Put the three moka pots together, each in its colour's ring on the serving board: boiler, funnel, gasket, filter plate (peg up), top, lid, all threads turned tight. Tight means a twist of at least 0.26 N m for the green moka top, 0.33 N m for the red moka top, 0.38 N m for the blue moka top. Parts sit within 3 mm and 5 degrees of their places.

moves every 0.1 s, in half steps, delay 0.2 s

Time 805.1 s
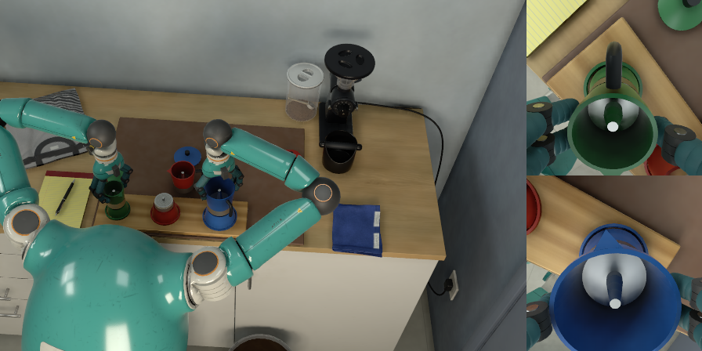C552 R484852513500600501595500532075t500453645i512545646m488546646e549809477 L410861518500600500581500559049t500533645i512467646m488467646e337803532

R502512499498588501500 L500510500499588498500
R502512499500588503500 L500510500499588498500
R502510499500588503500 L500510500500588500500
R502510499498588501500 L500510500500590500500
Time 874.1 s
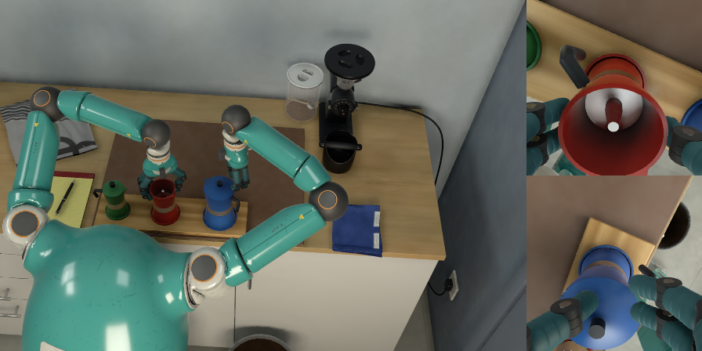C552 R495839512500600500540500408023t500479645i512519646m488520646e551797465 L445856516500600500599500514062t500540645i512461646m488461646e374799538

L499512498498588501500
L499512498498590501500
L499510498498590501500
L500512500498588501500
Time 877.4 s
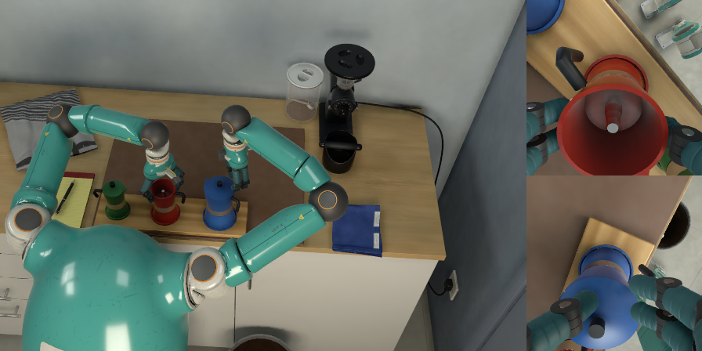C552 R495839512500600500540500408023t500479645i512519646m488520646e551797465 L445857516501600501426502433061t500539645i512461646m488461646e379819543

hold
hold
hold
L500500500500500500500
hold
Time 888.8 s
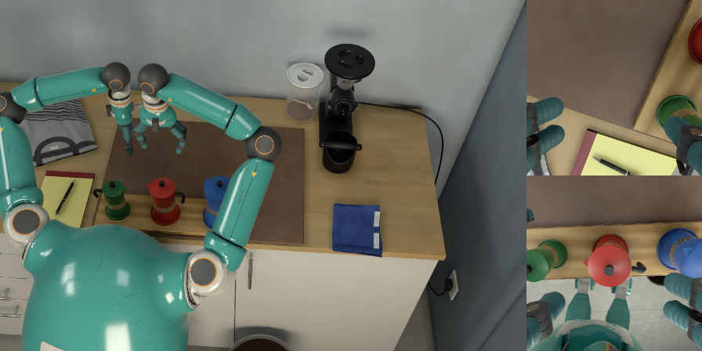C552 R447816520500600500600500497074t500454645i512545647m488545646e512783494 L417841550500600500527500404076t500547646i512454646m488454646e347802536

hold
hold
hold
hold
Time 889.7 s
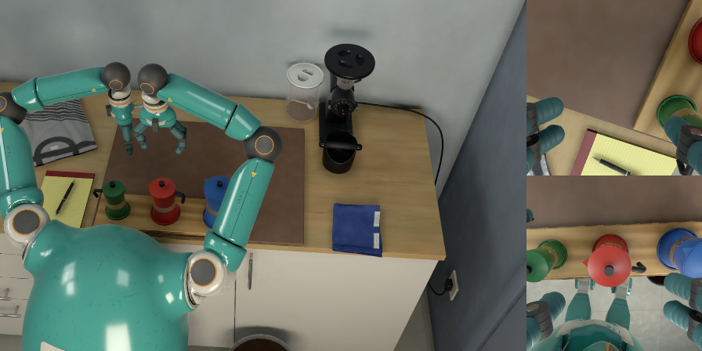C552 R447816520500600500600500497074t500454645i512545647m488545646e512783494 L417841550500600500527500404076t500547646i512454646m488454646e347802536

done
